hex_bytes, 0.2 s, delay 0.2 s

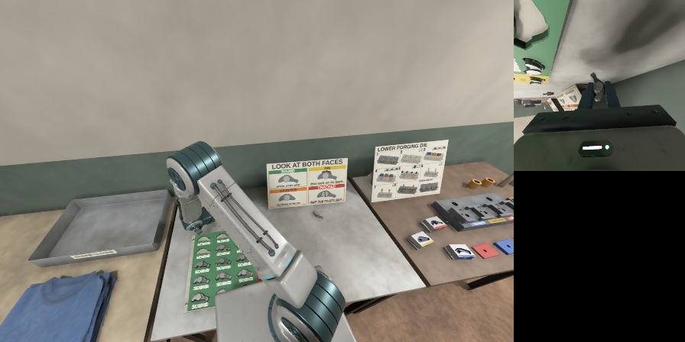R -127 731 498, 54 62 57, -71 -2 70, 20. Base. Camera 788, 0 68 73, 100 0 0

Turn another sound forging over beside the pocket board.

8C17FE7BB801881800D53800800800
